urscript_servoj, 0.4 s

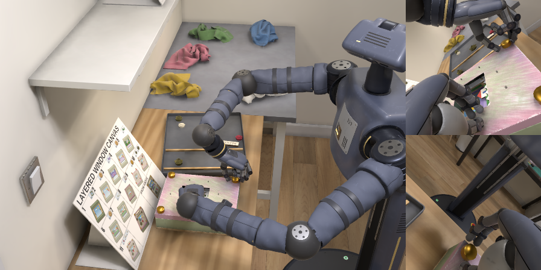R joints 81 19 -91 80 116 -102 -116, 443 -63 87, 0 0 -100, -100 1 0, 31, tips 16 24 124, 24 70 126, 7 70 126, -10 41 66, -22 39 59. L joints 69 32 -73 69 120 -66 -72, 578 72 86, -2 -26 -96, 9 96 -26, 3, tips 15 -38 124, 24 -56 125, 6 -56 125, -10 -40 67, -22 -39 60. Torso joints 659. Base. Camera 624 1170 1165, -5 -81 -59, -100 7 -2
servoj([1.4192, 0.3248, -1.5873, 1.3896, 2.0228, -1.7824, -2.0210]) # right
rq_move(172) # right
set_thumb([0.016, 0.024, 0.124]) # right
set_index([0.024, 0.070, 0.126]) # right
set_middle([0.007, 0.070, 0.126]) # right
set_ring([-0.010, 0.041, 0.066]) # right
set_little([-0.022, 0.039, 0.059]) # right
servoj([1.2005, 0.5540, -1.2724, 1.1997, 2.0999, -1.1563, -1.2649]) # left
rq_move(248) # left
set_thumb([0.015, -0.038, 0.124]) # left
set_index([0.024, -0.056, 0.125]) # left
set_middle([0.006, -0.056, 0.125]) # left
set_ring([-0.010, -0.040, 0.067]) # left
set_little([-0.022, -0.039, 0.060]) # left
set_torso([0.659])
set_base([0.000, 0.000, 0.0000])

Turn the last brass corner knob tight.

servoj([1.4186, 0.3201, -1.5876, 1.3770, 2.0229, -1.7864, -2.0280]) # right
rq_move(201) # right
set_thumb([0.015, 0.028, 0.124]) # right
set_index([0.024, 0.062, 0.125]) # right
set_middle([0.007, 0.063, 0.125]) # right
set_little([-0.021, 0.038, 0.059]) # right
servoj([1.1824, 0.5448, -1.2774, 1.1744, 2.0978, -1.1565, -1.2879]) # left
rq_move(196) # left
set_thumb([0.013, -0.019, 0.126]) # left
set_index([0.024, -0.057, 0.125]) # left
set_little([-0.021, -0.039, 0.060]) # left
